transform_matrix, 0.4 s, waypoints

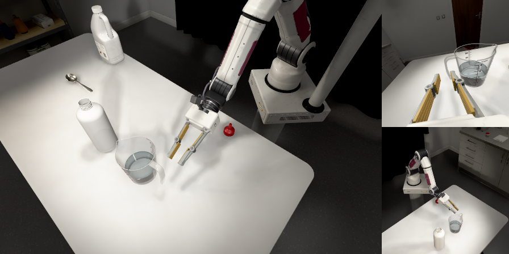R 529 446 111, 58 73 -35, 78 -63 -1, 32. Camera 500 797 691, -2 -63 -78, -100 5 -1
matrix: 0.229 0.779 0.584 0.529 0.265 -0.627 0.732 0.446 0.937 -0.013 -0.350 0.111; gripper: 0.032

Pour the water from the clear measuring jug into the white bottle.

matrix: 0.187 0.799 0.571 0.538 0.247 -0.601 0.760 0.456 0.951 -0.001 -0.310 0.104
